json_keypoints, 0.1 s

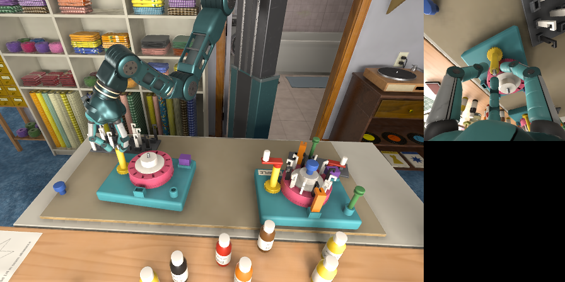R 552 229 149, -1 4 -100, -100 8 1, 26, tips 0 -21 152, 19 11 152, -19 11 152. Base. Camera 570 830 559, -39 -70 -59, -87 49 0
{"arm": {"points": [553.2, 224.3, 269.1, 575.5, 227.0, 148.9, 529.3, 230.5, 149.4], "thumb": [0.0, -21.2, 152.0], "index": [19.0, 10.9, 152.2], "middle": [-18.5, 10.7, 152.3]}, "base": [0.0, 0.0, 0.000]}

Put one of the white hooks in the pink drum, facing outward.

{"arm": {"points": [556.6, 212.5, 288.7, 576.2, 213.8, 168.5, 534.7, 218.3, 169.1], "thumb": [0.0, -18.2, 152.0], "index": [16.0, 9.4, 152.2], "middle": [-15.5, 9.2, 152.3]}, "base": [0.1, 0.0, 0.000]}
